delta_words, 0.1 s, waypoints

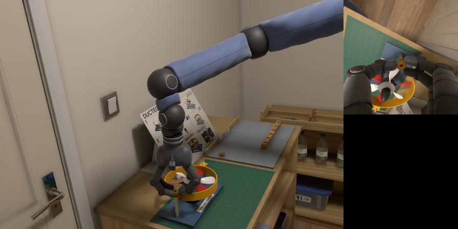R -44 598 886, -5 100 1, -99 -5 13, 15, tips 0 -20 158, 15 17 160, -15 18 160. Base. Camera 705, -3 35 94, 100 10 0

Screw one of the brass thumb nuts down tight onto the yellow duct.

R down 1 cw 12 open 2t500499500i500501500m500501500 B500500500
